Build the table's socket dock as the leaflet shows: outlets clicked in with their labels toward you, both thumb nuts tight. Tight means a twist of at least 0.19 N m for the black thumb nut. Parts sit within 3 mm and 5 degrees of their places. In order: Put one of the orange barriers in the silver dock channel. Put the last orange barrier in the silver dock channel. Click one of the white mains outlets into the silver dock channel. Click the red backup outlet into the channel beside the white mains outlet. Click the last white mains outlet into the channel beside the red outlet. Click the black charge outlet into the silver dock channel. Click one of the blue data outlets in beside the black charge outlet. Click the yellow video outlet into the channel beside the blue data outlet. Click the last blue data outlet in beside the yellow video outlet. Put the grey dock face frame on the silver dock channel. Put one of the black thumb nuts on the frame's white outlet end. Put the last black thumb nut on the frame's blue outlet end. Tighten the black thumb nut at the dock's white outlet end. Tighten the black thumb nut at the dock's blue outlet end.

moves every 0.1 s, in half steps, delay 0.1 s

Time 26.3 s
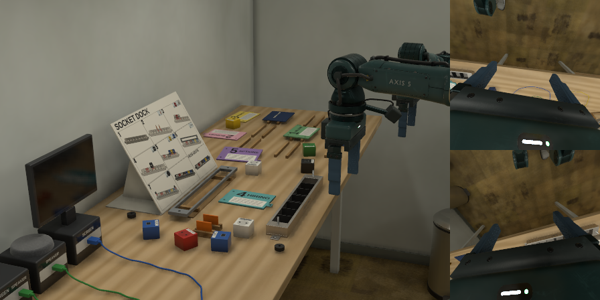C519 R627634671499600499454499411110e670603729 L556617530500600501454501411110e618564486

hold
B504500501
B514502503
B527504506
B539505510
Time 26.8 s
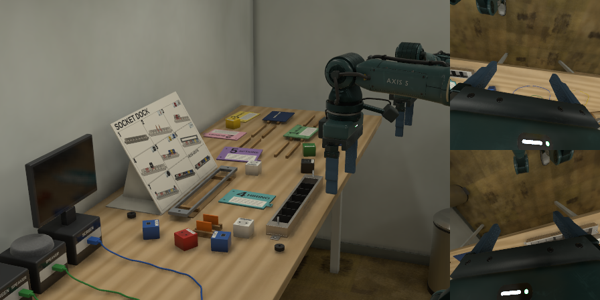C519 R623634672499600500454499411110e667603730 L554616530500600501454501411110e616564487

B549507512
B556508513
B559508514
B559508515
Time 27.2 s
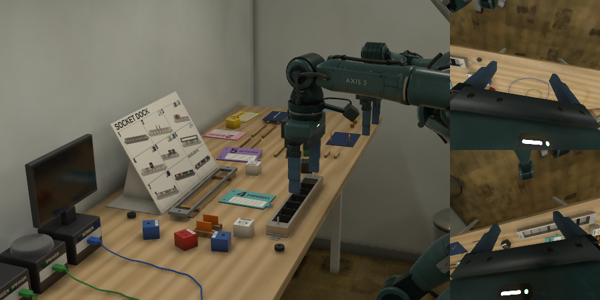C519 R599634678499600500458499409110e643603736 L535617533500600501457501410110e601564492

B557508514
B551508513
B543506511
B532504508
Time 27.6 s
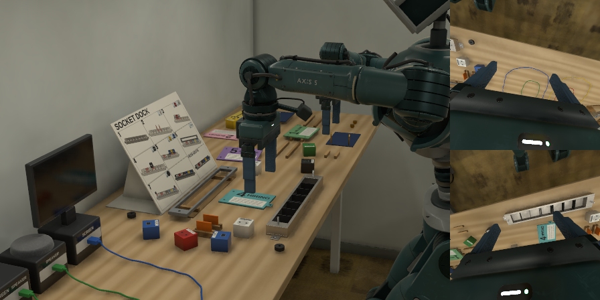C519 R572634682500600499461499408110e613603743 L514617535500600501461501408110e582564497

B520502504
hold
hold
hold
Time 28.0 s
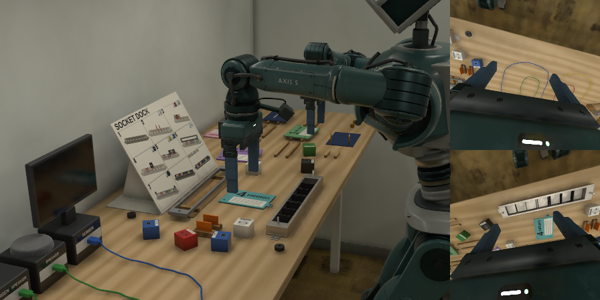C519 R564634684500600499462499407110e602603745 L508617536500600501462501407110e574564499

hold
hold
hold
hold
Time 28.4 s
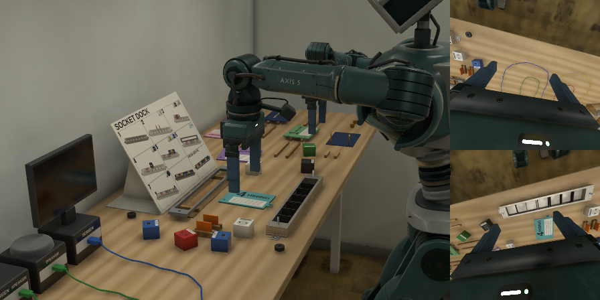C519 R565634683500600499462499407110e602603745 L508617536500600501462501407110e574564499

R484508489500518502460e486486493
R467516478500540502460e472470489
R449522470500558504460e457474478
R438526463500572506460e449494472
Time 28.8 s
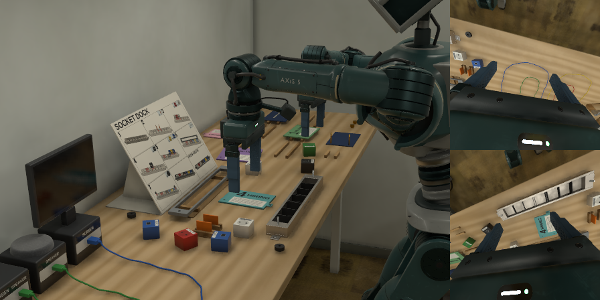C519 R560636680498600500444499417094e599600744 L508617536500600501462501407110e574564499

R432530457500580508460
R428534455500584508460
R426534455498586508463
R426534455496586510500
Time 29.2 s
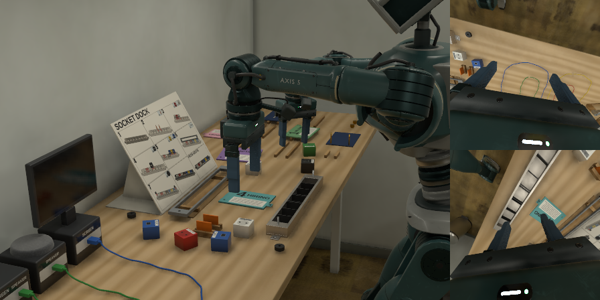C519 R544643671494600502407496465058e587600736 L508617536500600501462501407110e574565499

R426534453495586512500
R426534453494586510500
R426532453491586512500
R426534455491586512500
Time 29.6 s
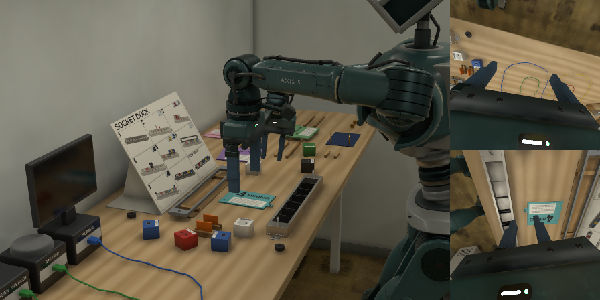C519 R528651662490599504405489530035e576606724 L508617536500600501462501407110e574565499

R426534455491586512500
R426534453489586512500
R426532453489586514500
R426532455489586514500
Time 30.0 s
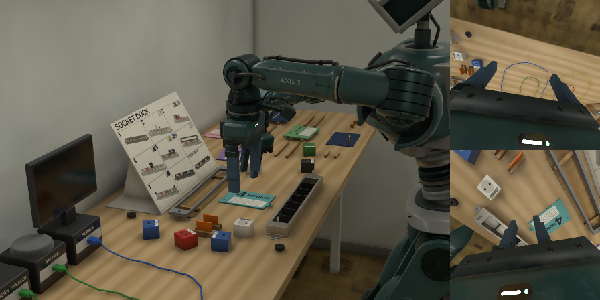C519 R511658652485599506445486582035e568611709 L508617536500600501462501407110e574565499

R426532453487586513500
R426532453485584513500
R432532457485576513500
R442530463487566513500
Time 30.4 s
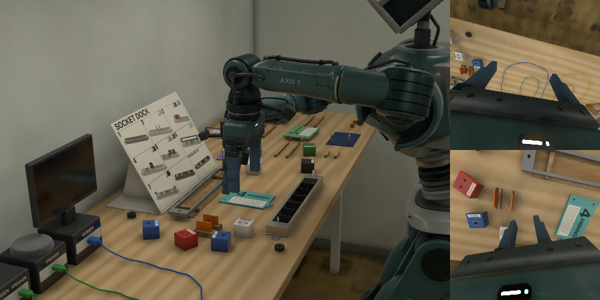C519 R495665642481598508506493600035e562614691 L508617536500600501462501407110e574565499

R459530474492546510500
R477530485494528506500
R490526494
R496520498
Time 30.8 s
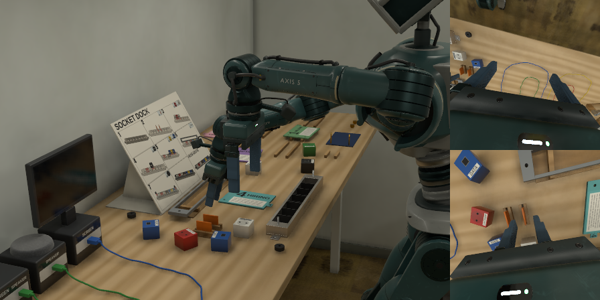C519 R487672637478597509537500593035e561615677 L508617536500600501462501407110e574565499

R500514500500500500500
hold
R500502500
hold
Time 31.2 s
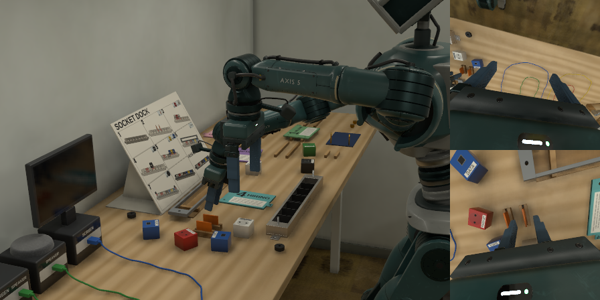C519 R487674637478597509537500593035e561616675 L508617536500600501462501407110e574565499

hold
R498512500500502500486
R496522498
R496528498
R498530498
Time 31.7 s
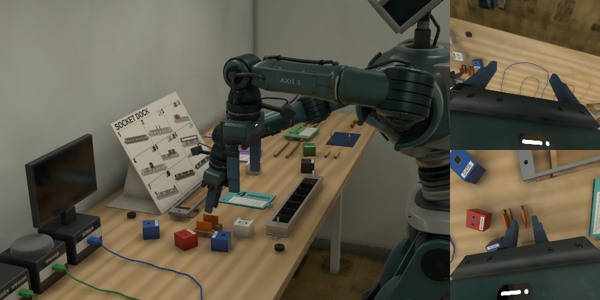C519 R487677637478597509538500592024e562617674 L508617536500600501462501407110e574565499

R498524500
R500516500
hold
R500502500
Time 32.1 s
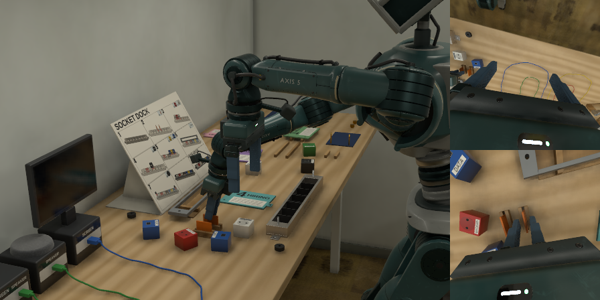C519 R486682637478597509538500593021e562618671 L508617536500600501462501407110e574565499

hold
hold
R500500500500500500480 L500500500500500500460
L500500500500500500460
L500500500500500500460
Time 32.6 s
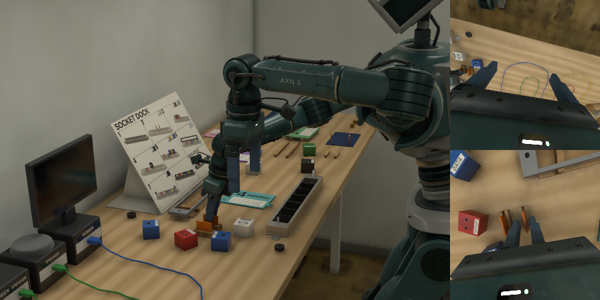C519 R487682637478597509538500592019e562618671 L508617536500600501462501407104e574565499

L500500500500500500460
L500500500500500500460
L500500500500500500460
L500500500500500500466
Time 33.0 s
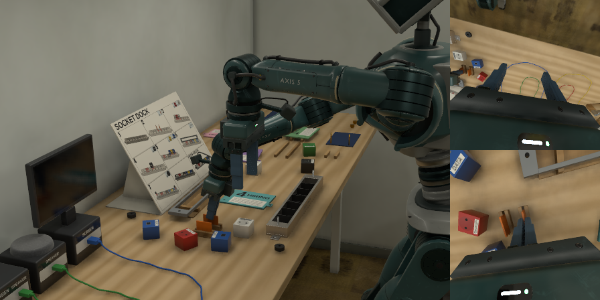C519 R487682637478597509538500593003e562618671 L508617536500600501462501407068e574565499

hold
hold
hold
hold
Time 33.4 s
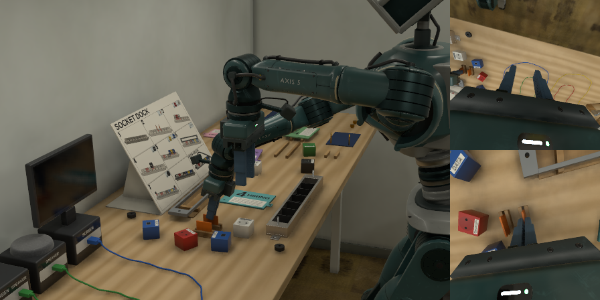C519 R487682637478597509538500593003e562618671 L508617536500600501462501407034e574565499

hold
Le498512496
Le492534490
Le489548487
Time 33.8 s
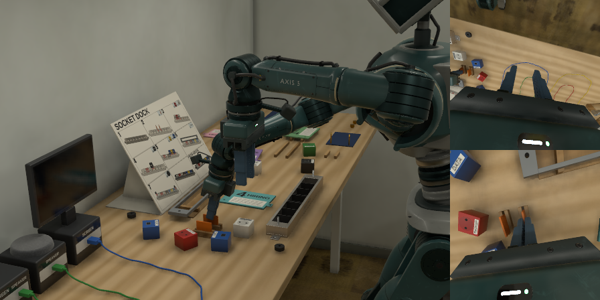C519 R487682637478597509538500592003e562618671 L508617536500600501462501407034e574566498

L500502498e490548490
Le488544493
Le488540495
Le488534497
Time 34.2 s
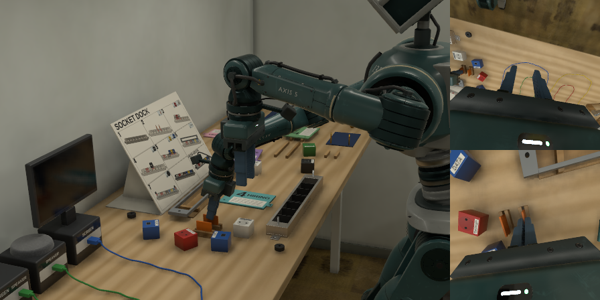C519 R487682637478597509538500593003e562618671 L508617536500600501462501407034e572576496

Le488528499
Le490524500
Le492520500
R500500500 Le494516500
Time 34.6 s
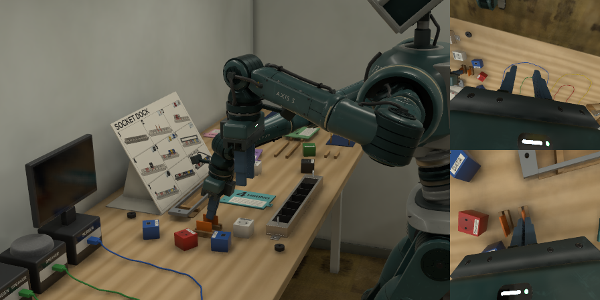C519 R486682637478597509538500592003e562618671 L508617536500600501462501407034e569582496

L502502500e496518498
Le496520498
hold
Le496510500
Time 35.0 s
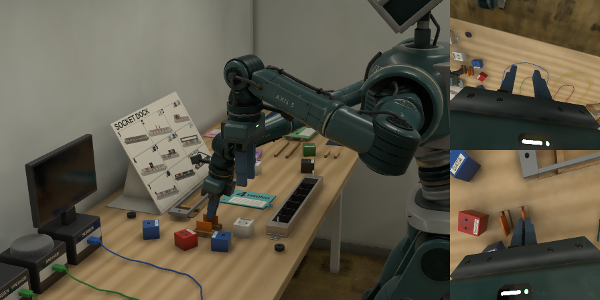C519 R486682637478597509538500593003e562618671 L508617536500600501462500408034e568586496

hold
Re502500500 L500500500502498500500e494514502
Le494514500
R500490500 L495508512500500500500
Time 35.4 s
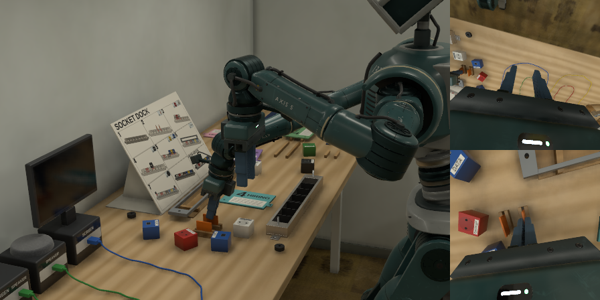C519 R486682637478597509538500592003e562618671 L508617536500600501463501407034e568588496

R500470500 L491520532498500496500
R508450504 L483532555498500496500
R526432511 L477542575498500496500
R549438524 L474546585498500494500
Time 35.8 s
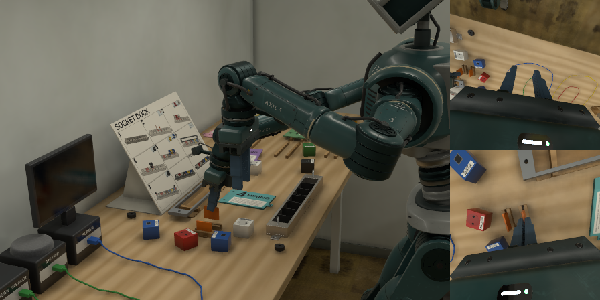C519 R488674638477597509538500593003e562617675 L506622545502600500463501407034e562589498

R573466533 L474548587498500494500e430500539
R590488540e532534594 L474550587498500494500e430498543
R600498545 L472552591496500494500
R606502547 L470554595496500494500
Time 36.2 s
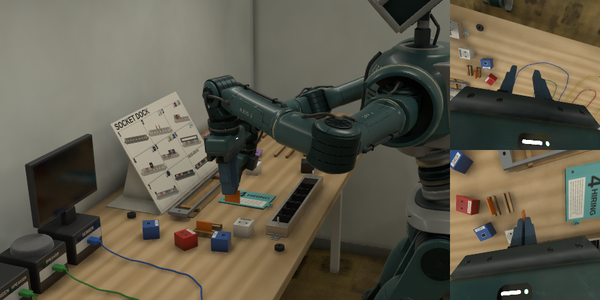C519 R505667645477597509538500593003e565620694 L500633564508600498463501407034e547589506

R608502547500500498500 L472556597498500494500
R608502547 L472556597498500494500
R608502547 L472556597498500494500
R604504547e555508569 L470556597498500494500
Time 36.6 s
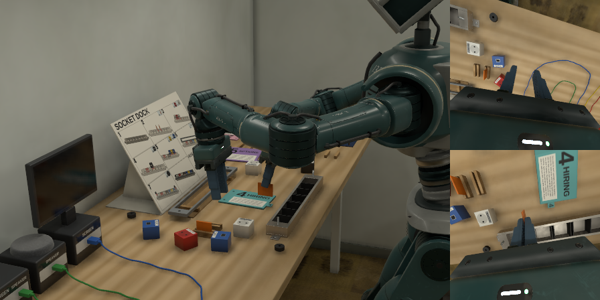C519 R528666655476597509538501593003e576626713 L495646586513599495463500407034e530592522

R594510542e547490566 L470554597498500494500
R577518533e542492552 L470556597498500494500
R547526520 L470556597498500494500
R524532509 L470554595498500496500
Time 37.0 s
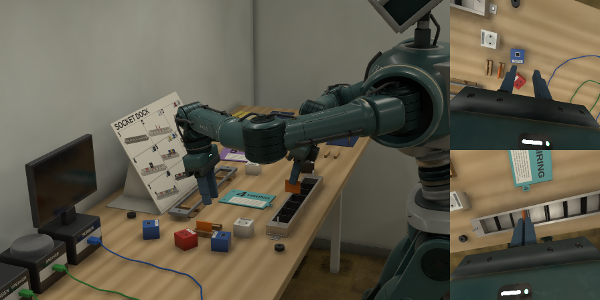C519 R546669663477597509538500593003e587626726 L489658608519598493463500407034e519598544

R510528502 L474550585498502496500
R502520500 L479546569498502496500e492516594
R500512498498500500500 L484540545
L491532524
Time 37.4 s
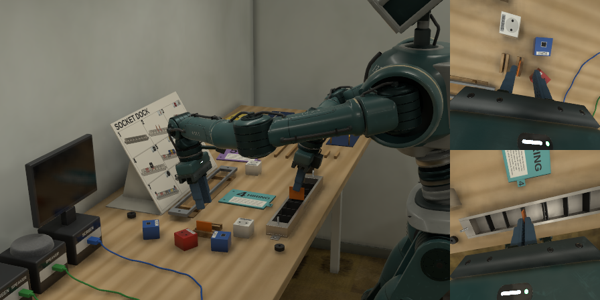C519 R548675663477597509538500593003e590628727 L484669625522597490462500407034e515603568

R500500500 L498526506500500500500
L498518500
L498510500
L500504500
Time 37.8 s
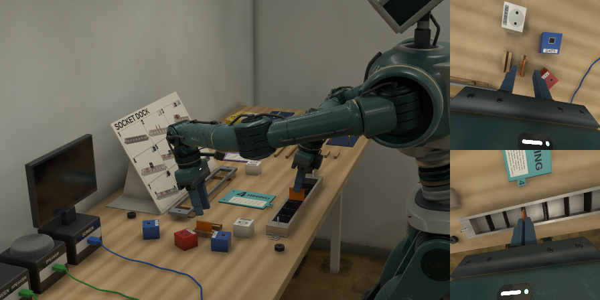C519 R548675663477597509538501593003e591628727 L483674627523597490462500407034e516606573

L500502500
hold
hold
R494504500502500500500 L500512500502500500486
R488506497 L500526502
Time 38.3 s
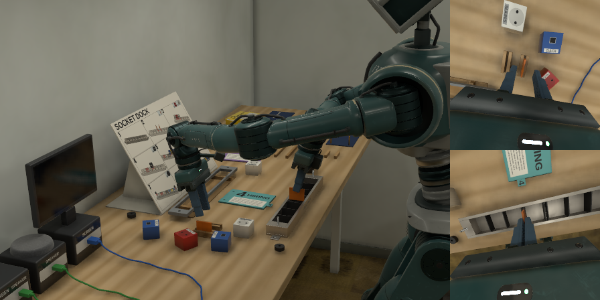C519 R548675663477597509538501593003e591628727 L483674627522597491462500407034e516606573

R492506498 L500534502
L500532504
R500504500 L502526502
R500506500 L500518500
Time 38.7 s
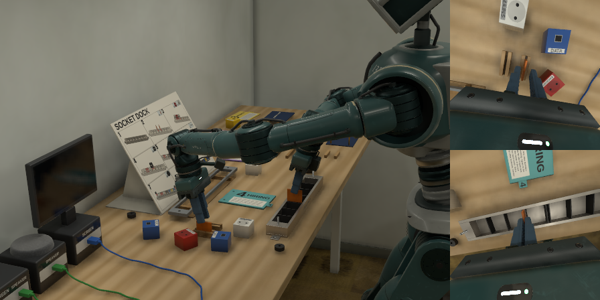C519 R546676663477597510538500593003e590629726 L483681627523597491462501407020e517609575

R502506500500500498500
R502504502 L500502500
hold
hold
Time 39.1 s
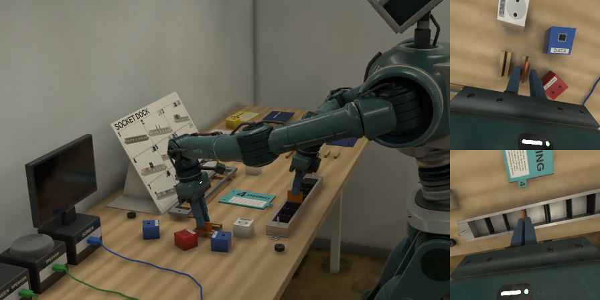C519 R547677663478597509538500593003e590629726 L483683627522597491462501407020e517611575

R500504500
R500506500
hold
hold
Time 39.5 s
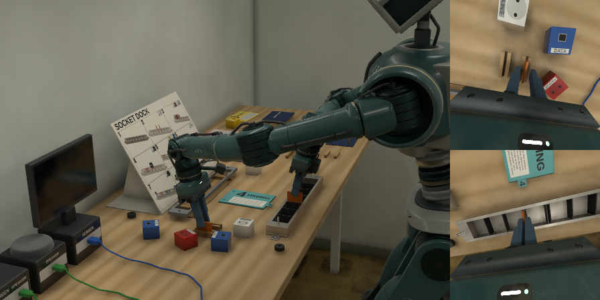C519 R547678663478597510538499593003e590629726 L483683627522597491462501407020e517611575

hold
R500504498 L500500500500500500480
R500508498
R500510500
R500512500
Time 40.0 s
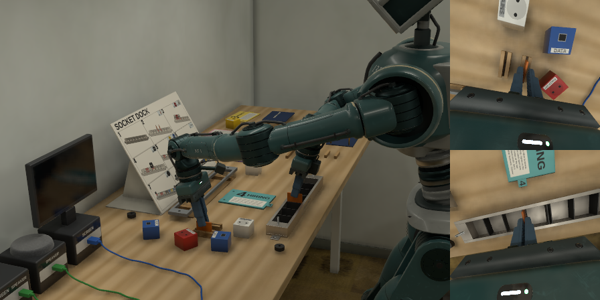C519 R547679663478597510538499593003e590630726 L483683627522597491462501407006e517611575

R500512500
R500510500
R500510500
R500512500
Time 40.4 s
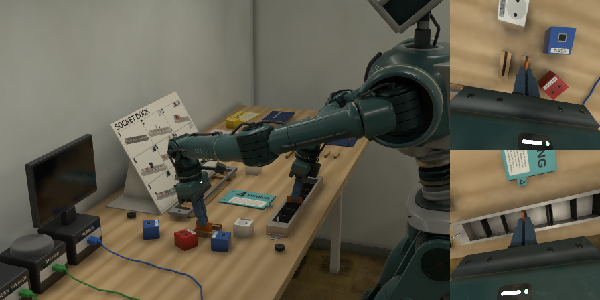C519 R547681663478597510538499593003e591631726 L483683627522597491462501407003e517611575

R500512500
R500500500
hold
hold
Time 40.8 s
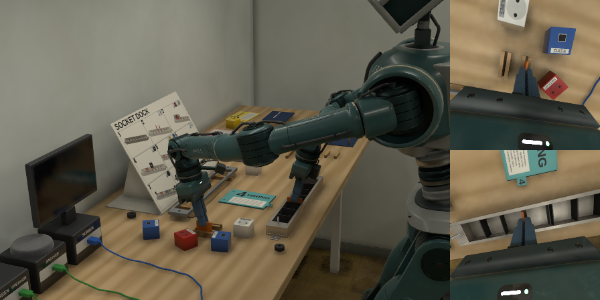C519 R547682663478597510538499593003e591631726 L483683627522597491462501407003e517611575

hold
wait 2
R500500500500500500540
R500500500500500500540
R500500500500500500540
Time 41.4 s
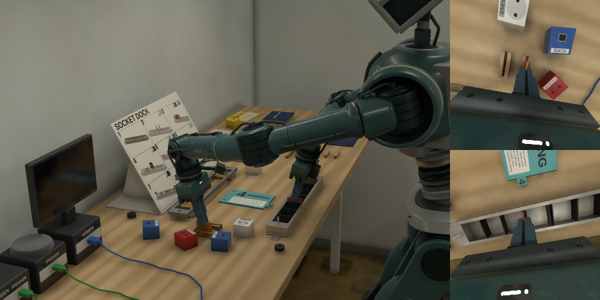C519 R547682663478597510538499593008e591631726 L483683627522597491462501407003e517611575

R500500500500500500540
R500500500500500500540
R500500500500500500536
hold
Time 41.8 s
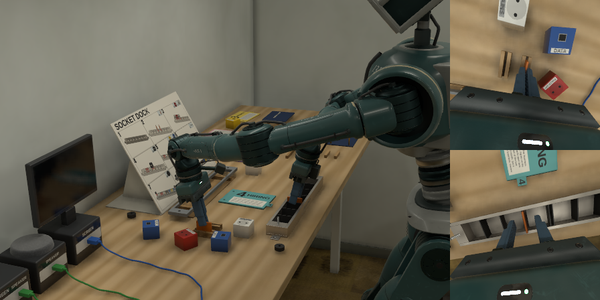C519 R547682663478597510538499593044e591631726 L483683627522597491462501407003e517611575

hold
hold
hold
R500496500
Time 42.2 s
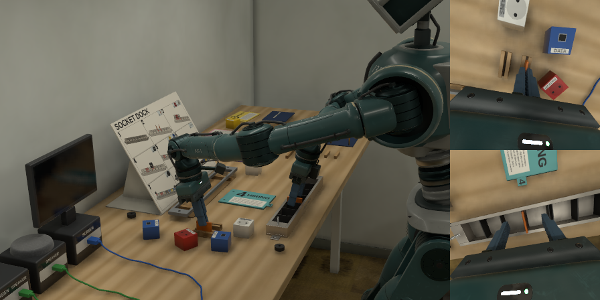C519 R547682663478597510538499593067e591631726 L483683627522597491462501407003e517611575

R500476500
R498454506 L500496500
R488450534500500498500 L500480500
R477458565498498494500 L502458502
